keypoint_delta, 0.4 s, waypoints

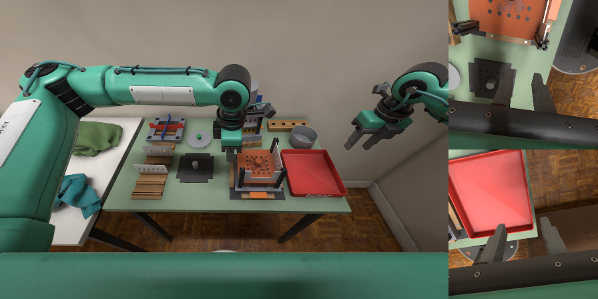R 423 391 340, 0 100 1, 100 0 -1, 48. L 16 381 302, 0 100 0, -1 0 -100, 26. Base. Head 0 50. Camera 577, 0 77 64, 100 0 0

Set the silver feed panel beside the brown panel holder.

R500500500 L562510474501500501501500501 B500500500
